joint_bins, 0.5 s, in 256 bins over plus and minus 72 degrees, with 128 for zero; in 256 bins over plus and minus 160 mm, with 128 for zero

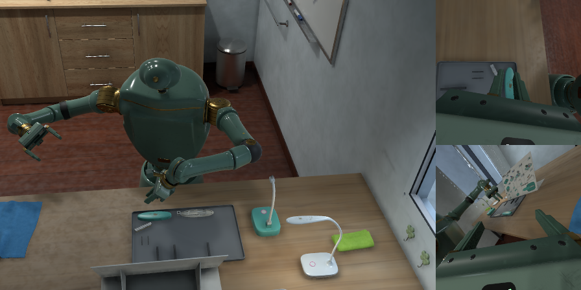R joints -17 50 57 108 -64 94 -72, 405 -424 193, 52 85 -7, 77 -50 -40, 110. L joints 115 34 -90 95 -84 72 -51, 572 33 149, -1 -60 -80, -100 -4 4, 21. Torso joints 147. Base. Camera 1839 398 1494, -77 -7 -63, -13 99 5

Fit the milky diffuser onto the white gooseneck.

128 128 128 128 128 128 128 255 128 116 119 119 124 126 124 49 128 128 128 128
